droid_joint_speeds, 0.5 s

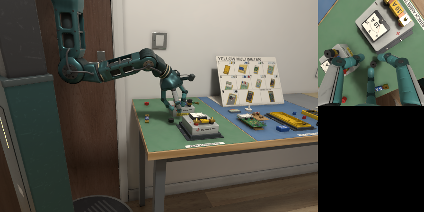R joints 48 -10 116 26 -54 141, 361 -245 81, 25 -22 -94, -92 25 -30, 38, tips 0 -27 153, 24 14 153, -23 14 152. Torso joints 746. Base. Camera -276 -637 352, 74 58 -34, 62 -78 3

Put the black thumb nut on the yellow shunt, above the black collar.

[-0.19, 0.27, -0.13, -0.40, -0.59, 0.61, 0.74, 0.000, 0.000, 0.000, 0.000, 0.000, 0.000, 0.000, 0.000, 0.000, 0.000, 0.000, 0.000, 0.000]
